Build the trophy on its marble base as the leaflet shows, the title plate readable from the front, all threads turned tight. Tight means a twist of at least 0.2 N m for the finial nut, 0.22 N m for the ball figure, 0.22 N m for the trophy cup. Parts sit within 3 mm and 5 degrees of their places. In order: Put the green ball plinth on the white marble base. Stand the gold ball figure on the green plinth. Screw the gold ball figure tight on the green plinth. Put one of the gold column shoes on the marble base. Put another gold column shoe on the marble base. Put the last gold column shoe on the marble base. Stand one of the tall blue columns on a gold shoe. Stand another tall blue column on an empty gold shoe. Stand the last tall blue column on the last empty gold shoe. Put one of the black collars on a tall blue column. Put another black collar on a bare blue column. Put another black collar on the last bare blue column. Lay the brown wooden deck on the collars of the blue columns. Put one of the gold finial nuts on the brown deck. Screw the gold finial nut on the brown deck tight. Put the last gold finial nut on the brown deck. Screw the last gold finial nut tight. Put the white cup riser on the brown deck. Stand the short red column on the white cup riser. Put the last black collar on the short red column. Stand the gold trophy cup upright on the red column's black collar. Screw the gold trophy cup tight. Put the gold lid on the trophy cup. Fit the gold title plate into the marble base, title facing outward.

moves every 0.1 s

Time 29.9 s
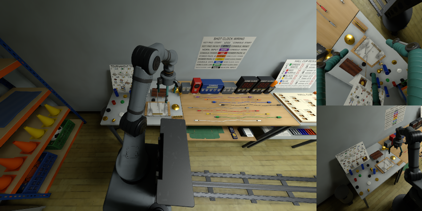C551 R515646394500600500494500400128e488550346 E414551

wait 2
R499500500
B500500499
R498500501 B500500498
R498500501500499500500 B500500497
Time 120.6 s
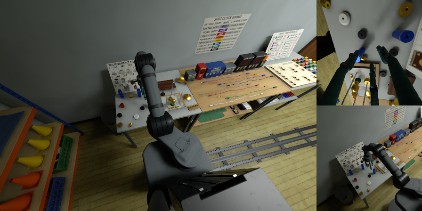C556 R470682397503599487416510554065e484577361 E483556

R457498470502483503500
R460498466502483503500
R464498463502484503500
R465498461502484502500
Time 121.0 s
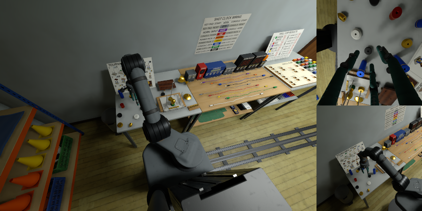C556 R453682382502600491405505531065e472571349 E483556

R465498460501485502500
R465498460501485502500
R466498460502484502500
R466498460502484501500
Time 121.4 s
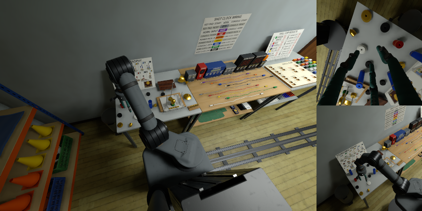C556 R438681365501600495400501507065e463566336 E483556

R465498460502485501500e478496466
R465499461502485501500
R467504460502485501500
R469512463502485501500
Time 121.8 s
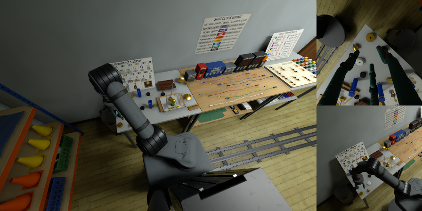C556 R423682348501600499401500484065e453565322 E483556

R476527472501489501500
R484538482501493501500
R492537492
R497527498500499501500
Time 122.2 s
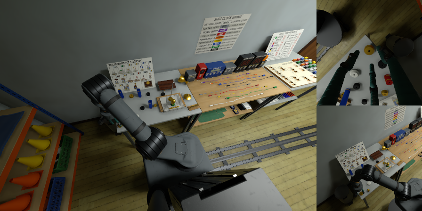C556 R417696341500600500403500475065e444573318 E483556

R500514501
hold
hold
hold
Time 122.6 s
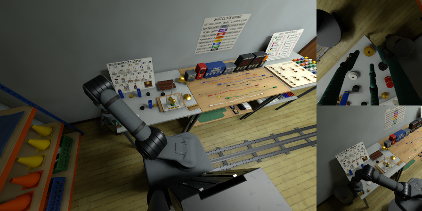C556 R417698341500600500403500475065e443576320 E483556

hold
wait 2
R500510500
R500520501
R500521501
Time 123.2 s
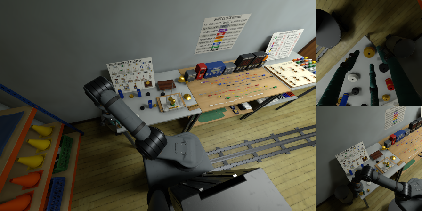C556 R417703341500600500403500475065e442579321 E483556

R500516501500500500500
R501510500
R501506500
R500503500
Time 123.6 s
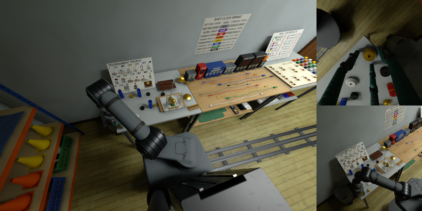C556 R417708341500600500403500475065e441583322 E483556

hold
hold
R500500500500500500475
hold
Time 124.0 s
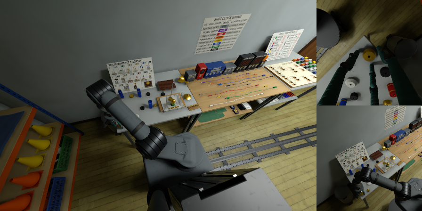C556 R417708341500600500403500475063e441583322 E483556

hold
hold
hold
hold
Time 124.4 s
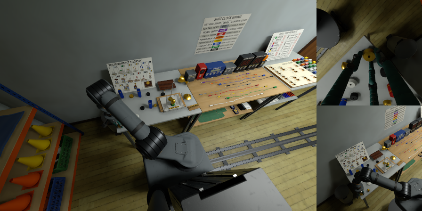C556 R417708341500600500403500475044e441583322 E483556

hold
R500500500500500500496
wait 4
R500487500
R501472500
R504460501
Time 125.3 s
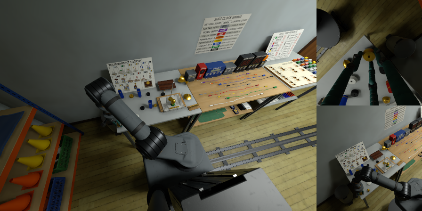C556 R418702341499600500403499475044e442578321 E483556

R509456504
R522463510
R535474516
R543481520
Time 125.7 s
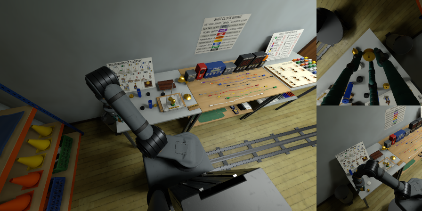C556 R426686345499600501403499475044e452565321 E483556

R546484521
R546485521
R546485520
R547485521e530489507
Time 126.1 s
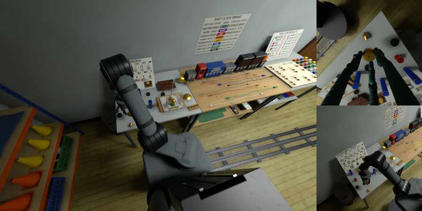C556 R446679354499600500403499475044e466557326 E483556

R546485521e530489507
R545485520
R546485521
R546485521500500499500
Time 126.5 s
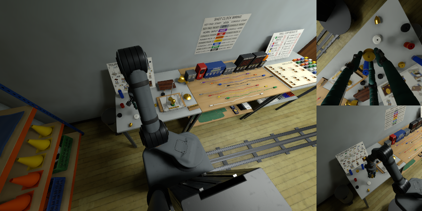C556 R466673363499600500403499475044e480552329 E483556

R546485520
R546485520
R546485521
R545484521
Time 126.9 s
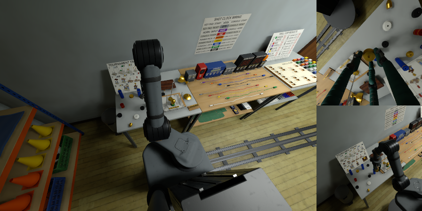C556 R486666372499600500403499475044e493549332 E483556

R545484521
R545485520
R545486520
R542488519
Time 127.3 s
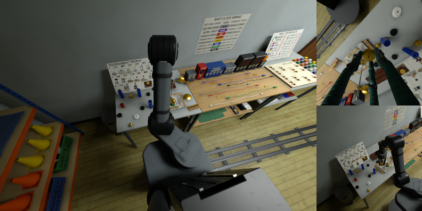C556 R506659381499600500403499475044e504547336 E483556

R536492516
R523502511
R511511506
R503510502
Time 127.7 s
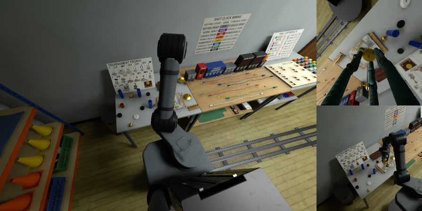C556 R516659386499600500403499475044e511548340 E483556

hold
hold
hold
hold
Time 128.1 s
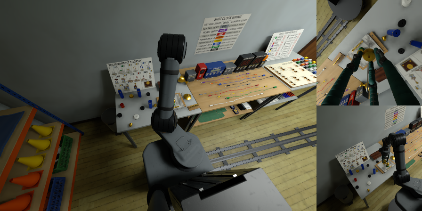C556 R517660386500600500403500475044e511549341 E483556

hold
hold
R501501500
R501503499
R500505499
